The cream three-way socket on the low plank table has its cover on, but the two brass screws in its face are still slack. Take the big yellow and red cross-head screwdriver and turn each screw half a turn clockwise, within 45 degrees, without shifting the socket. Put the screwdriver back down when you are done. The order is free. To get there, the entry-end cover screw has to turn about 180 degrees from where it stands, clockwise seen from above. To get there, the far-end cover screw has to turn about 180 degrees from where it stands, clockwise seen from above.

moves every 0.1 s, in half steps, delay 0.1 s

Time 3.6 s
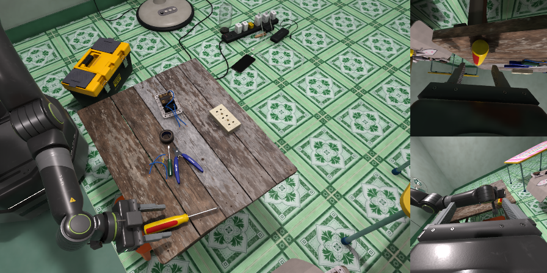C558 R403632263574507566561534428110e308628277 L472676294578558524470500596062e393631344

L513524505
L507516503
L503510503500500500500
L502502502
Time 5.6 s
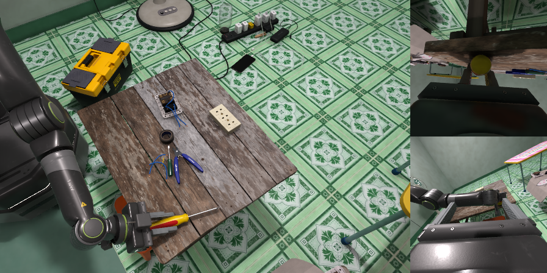C558 R403632263574507566561534428110e308628277 L476682295578558524470500595027e396627341

L496494501
hold
hold
hold
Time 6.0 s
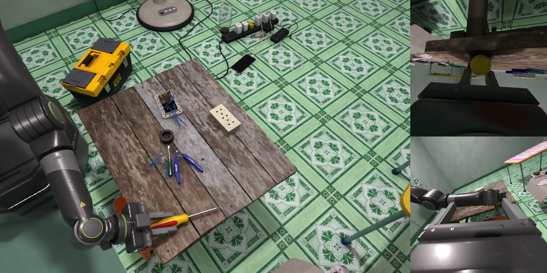C558 R403632263574507566561534428110e308628277 L475682295578558524470500595027e396627341

L501482506497496497500
L507464511492490492500
L519446522484480485500
L528434535475470479500
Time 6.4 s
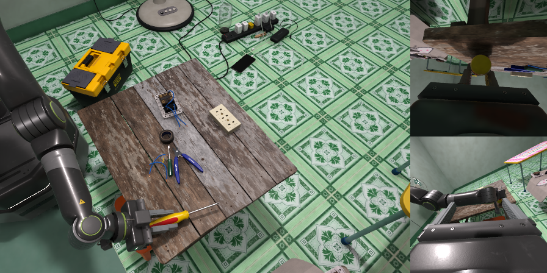C558 R402632263574507566561534428110e308628277 L477677296579555526465505594027e396628343

L533432546468462474500
L534434552463458473500
L533440556460458476500
L530448559458458477500
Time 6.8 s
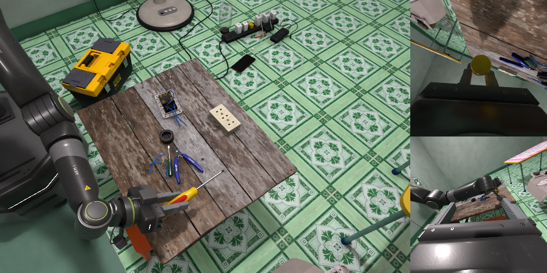C558 R403632263574507566561534428110e308628277 L484663306580549536444536575027e400630347

L530456561458458477500
L528460561458460477500
L528464561458460479500
L526466562456462479500
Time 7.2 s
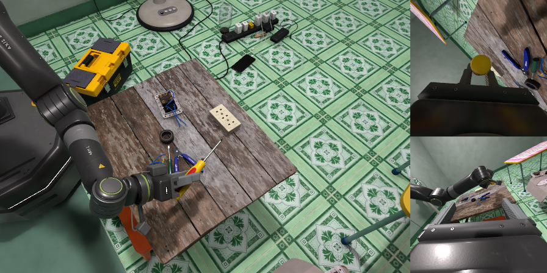C558 R403632263574507566561534428110e308628277 L491654320575549544435566538027e406630354

L526470562456462477500
L527474564456462477500
L525476564454462477500
L525478564454462477500
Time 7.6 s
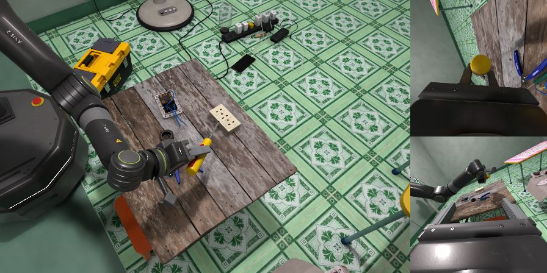C558 R403632263574507566561534428110e308628277 L497648333570552548443582494027e413629363

L525478564456462477500
L523480565456462477500
L523482565454462479500
L520482563454462479500
